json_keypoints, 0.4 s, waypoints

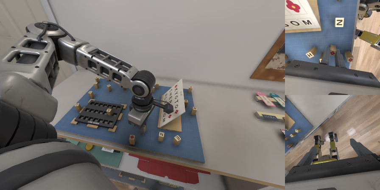R 289 -170 264, 0 0 -100, 0 -100 0, 110. L 313 206 46, 0 0 -100, -99 -14 0, 17. Base. Head 37 40. Camera 108 51 431, 61 46 -65, 60 -80 0
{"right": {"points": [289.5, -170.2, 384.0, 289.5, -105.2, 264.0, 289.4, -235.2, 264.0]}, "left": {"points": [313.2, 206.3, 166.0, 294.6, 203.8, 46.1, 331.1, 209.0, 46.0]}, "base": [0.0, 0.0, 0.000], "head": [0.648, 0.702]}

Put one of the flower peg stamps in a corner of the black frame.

{"right": {"points": [289.4, -170.1, 384.3, 289.5, -105.0, 264.3, 289.3, -235.0, 264.3]}, "left": {"points": [313.1, 206.3, 183.1, 302.9, 205.0, 63.2, 322.7, 207.8, 63.1]}}
